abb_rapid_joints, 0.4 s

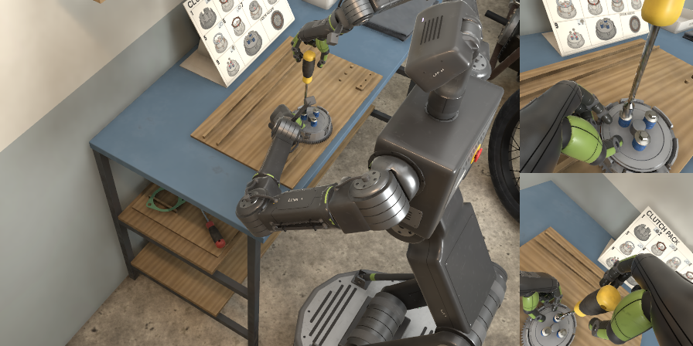R joints 107 64 -100 129 66 -72 65, 439 -216 274, 1 -1 -100, 100 9 1, 45, tips 15 17 124, 24 76 125, 6 77 125, -10 40 67, -21 39 60. L joints 52 11 -84 85 -146 34 -101, 441 -183 56, -21 -62 -76, -94 33 -1, 10, tips 19 -29 124, 17 -63 125, 7 -44 73, -10 -41 65, -21 -39 59. Torso joints 465. Base. Camera -167 980 1434, 34 -53 -78, -84 -55 1
T_ROB_R: MoveAbsJ [107.2,63.7,-99.6,129.4,65.6,-72.2,65.1], vmax, fine, tool0;
T_ROB_R: g_MoveTo 44.8;
T_ROB_R: Set_thumb [15.0,17.1,124.4];
T_ROB_R: Set_index [23.6,76.4,125.3];
T_ROB_R: Set_middle [6.1,77.3,125.3];
T_ROB_R: Set_ring [-9.8,40.1,66.6];
T_ROB_R: Set_little [-20.9,39.2,59.9];
T_ROB_L: MoveAbsJ [51.8,10.6,-83.6,84.6,-146.5,34.4,-101.2], vmax, fine, tool0;
T_ROB_L: g_MoveTo 9.8;
T_ROB_L: Set_thumb [19.0,-28.6,124.1];
T_ROB_L: Set_index [17.0,-63.0,124.5];
T_ROB_L: Set_middle [6.7,-43.7,73.4];
T_ROB_L: Set_ring [-9.5,-40.7,65.1];
T_ROB_L: Set_little [-21.3,-39.5,58.6];
Set_torso [465.3];
Set_base [0.0,0.0,0.0];

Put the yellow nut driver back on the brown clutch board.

T_ROB_R: MoveAbsJ [107.1,63.1,-99.5,129.4,65.6,-72.5,65.6], vmax, fine, tool0;
T_ROB_R: g_MoveTo 33.7;
T_ROB_R: Set_thumb [15.0,23.1,124.4];
T_ROB_R: Set_index [23.6,71.1,125.3];
T_ROB_R: Set_middle [6.1,71.4,125.3];
T_ROB_R: Set_ring [-9.8,40.1,65.9];
T_ROB_R: Set_little [-20.6,39.2,59.9];
T_ROB_L: MoveAbsJ [51.4,10.3,-84.2,83.5,-146.4,34.6,-101.4], vmax, fine, tool0;
T_ROB_L: g_MoveTo 12.3;
T_ROB_L: Set_thumb [15.6,-27.1,124.4];
T_ROB_L: Set_index [15.5,-66.3,125.5];
T_ROB_L: Set_middle [6.6,-43.7,73.6];
T_ROB_L: Set_ring [-9.6,-40.8,64.3];
T_ROB_L: Set_little [-21.3,-39.4,58.3];
Set_base [0.0,-0.1,0.0];
